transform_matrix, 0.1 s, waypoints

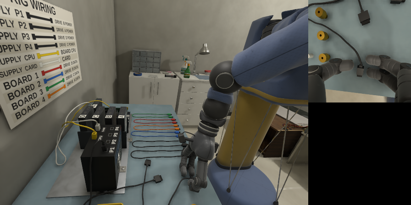R 480 -734 810, 22 -23 -95, -97 8 -24, 25, tips 0 -24 159, 15 22 160, -15 26 157. Base. Camera 787 -902 1231, -91 9 -41, 7 100 7
matrix: -0.128 -0.967 0.221 0.480 -0.971 0.076 -0.227 -0.734 0.202 -0.243 -0.949 0.810; gripper: 0.025; thumb: 0.000 -0.024 0.159; index: 0.015 0.022 0.160; middle: -0.015 0.026 0.157
base: 0.000 0.000 0.000

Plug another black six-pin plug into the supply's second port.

matrix: -0.145 -0.969 0.201 0.479 -0.972 0.101 -0.212 -0.735 0.185 -0.227 -0.956 0.802; gripper: 0.036; middle: -0.015 0.046 0.165
